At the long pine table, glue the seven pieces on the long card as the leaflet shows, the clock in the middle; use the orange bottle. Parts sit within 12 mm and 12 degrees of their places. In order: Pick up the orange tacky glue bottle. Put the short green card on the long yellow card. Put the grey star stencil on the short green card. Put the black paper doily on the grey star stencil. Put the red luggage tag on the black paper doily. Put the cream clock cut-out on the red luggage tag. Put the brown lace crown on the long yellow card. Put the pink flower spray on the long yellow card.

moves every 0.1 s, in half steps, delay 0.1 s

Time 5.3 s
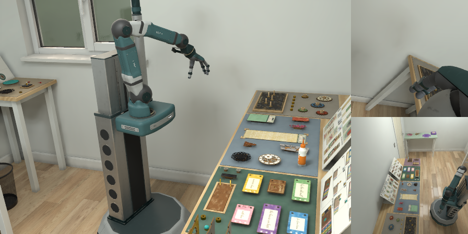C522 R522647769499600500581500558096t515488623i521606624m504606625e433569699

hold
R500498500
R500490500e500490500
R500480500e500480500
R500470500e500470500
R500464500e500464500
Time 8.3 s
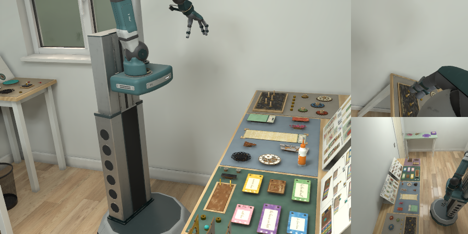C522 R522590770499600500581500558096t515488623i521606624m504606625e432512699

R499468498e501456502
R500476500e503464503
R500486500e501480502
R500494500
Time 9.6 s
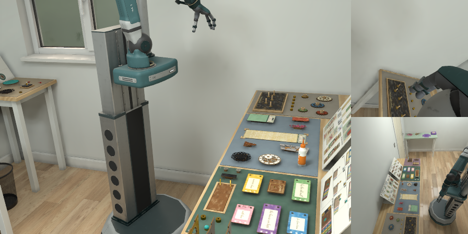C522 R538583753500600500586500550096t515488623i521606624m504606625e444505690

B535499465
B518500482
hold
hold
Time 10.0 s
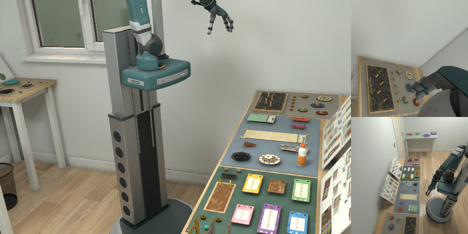C522 R550583737499600501590500543096t515488623i521606624m504606625e450505684

hold
hold
hold
hold
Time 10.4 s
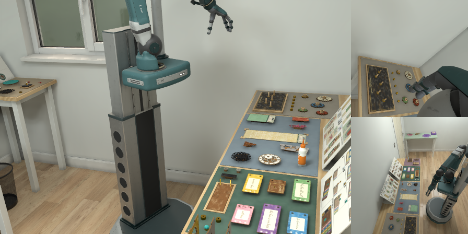C522 R550583737499600501590500543096t515488623i521606624m504606625e449505684

R512500477493500501500
R528502446486498501500
R543502423480498501500
R549504408478498502500
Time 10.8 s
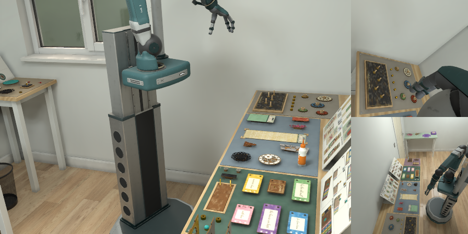C522 R553583730499600494590504544096t515488623i521606624m504606625e451504687

R553504400475496505500
R556504392474494506500
R559504389475492507500
R558504388478492508500
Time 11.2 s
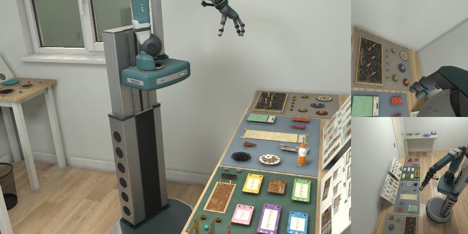C522 R564584710496597477588514545096t515488623i521606624m504606625e461503691

R557504386478490508500
R557504386479488509500
R557504386480486511500
R555504388482486512500
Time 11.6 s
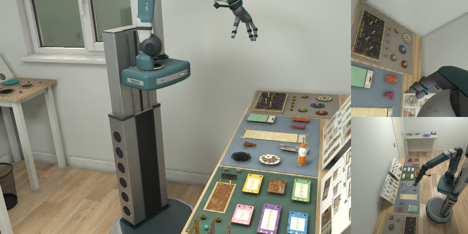C522 R576585688492592463583527549096t515488623i521606624m504606625e475504691

R549504395485486510500
R543502408488486510500
R534502425491488508500
R525502446494490505500
